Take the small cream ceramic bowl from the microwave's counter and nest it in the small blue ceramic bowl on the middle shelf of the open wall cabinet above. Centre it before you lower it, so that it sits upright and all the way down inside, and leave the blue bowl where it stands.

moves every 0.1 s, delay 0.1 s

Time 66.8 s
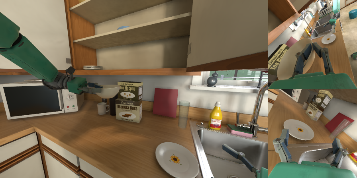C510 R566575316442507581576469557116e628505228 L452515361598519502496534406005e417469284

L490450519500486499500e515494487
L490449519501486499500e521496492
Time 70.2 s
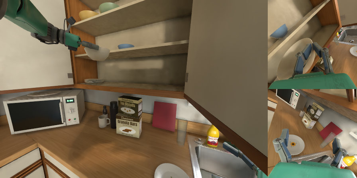C510 R566573316442507581576469557116e628504226 L444466383587519546538534414005e432467281

R500477498e500480502 L500476498e501480503
R500477499e500479502 L500476498e500479503
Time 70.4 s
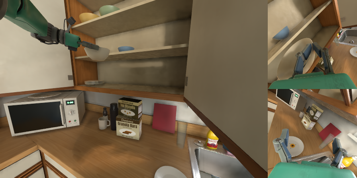C510 R566573315442507581576469557116e628504226 L444466383587519546538534414005e432468281

R500478499e500480503 L500477498e500479502
R500478499e500480502 L500477498e500479502
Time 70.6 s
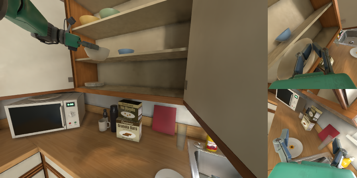C510 R566573316442507581576469557116e628504226 L444466383587519546538534414005e432467281

R500477498e500479502 L500476498e501480503
R500477498e500479501 L500476498e501480503
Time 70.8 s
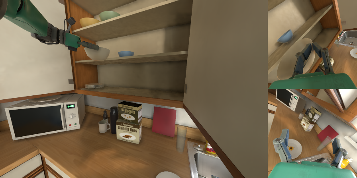C510 R566573316442507581576469557116e628504226 L444466383587519546538534414005e432467281

R500478498e500480502 L500477497e501480502
R500478498e500480502 L500478497e500480502
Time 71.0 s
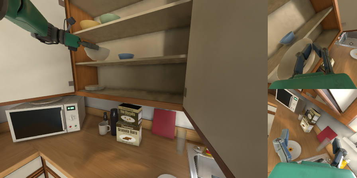C510 R566573315442507581576469557116e628504226 L444466383587519546538534414005e432467281

R500480498e500482504 L500479498e501480502
R500484499e501484506 L500483498e502480503
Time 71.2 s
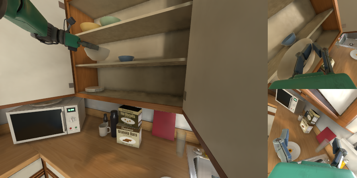C510 R566574315442507581576469557116e628504227 L444466383587519546538534414005e432467281

R500489499e500490505 L500488498e502487503
Le501495503
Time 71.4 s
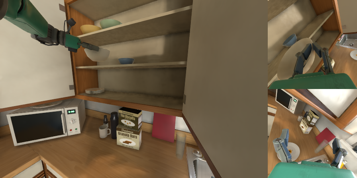C510 R566575316442507581576469557116e628505228 L444468383587519546538534414005e432467281

R500498498
hold
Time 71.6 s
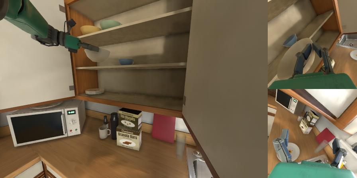C510 R566575315442507581576469557116e628505228 L444468383587519546538534414005e432467281

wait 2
B500503493
B501508479
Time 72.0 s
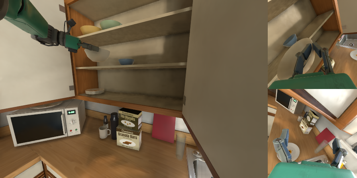C510 R566575315442507581576469557116e627505227 L444468383587519546538534414005e432467281

B503514462
B505520447
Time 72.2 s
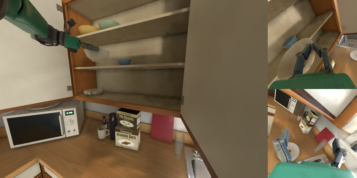C510 R565575316442507581576469557116e626505226 L444467382587519546538534414005e432468283

L496499502500500500500 B506524437
B506525432
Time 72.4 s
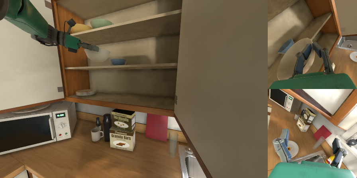C510 R565575316442507581576469557116e625505226 L443467383587519546538534414005e431468284

B506524433
B505522439
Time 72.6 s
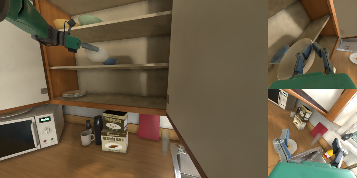C510 R565575316442507581576469557116e626505225 L443468383587519546538534414005e432468284

B504517451
B503511467
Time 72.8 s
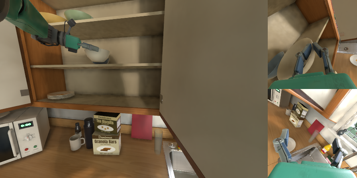C510 R566575315442507581576469557116e628505225 L444468383587519546538534414005e433468282

L503496495 B502505484
hold
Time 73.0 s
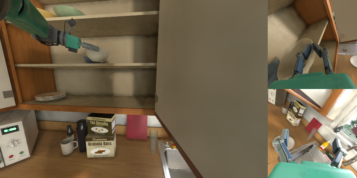C510 R566575315442507581576469557116e629505226 L444468383587519546538533414005e434467280

hold
hold
